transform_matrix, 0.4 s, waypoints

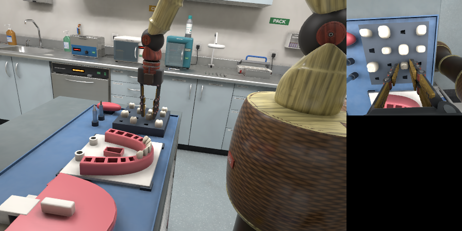R 479 -257 72, -1 0 -100, -99 11 1, 33. Base. Camera 415 565 404, -4 -92 -38, -100 0 10
matrix: -0.114 -0.993 -0.006 0.479 -0.994 0.114 0.001 -0.257 -0.001 0.006 -1.000 0.072; gripper: 0.033
base: 0.000 0.000 0.000

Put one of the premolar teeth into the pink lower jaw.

matrix: -0.114 -0.994 -0.004 0.479 -0.994 0.114 0.001 -0.256 -0.001 0.004 -1.000 0.062; gripper: 0.000
base: 0.001 0.000 0.000
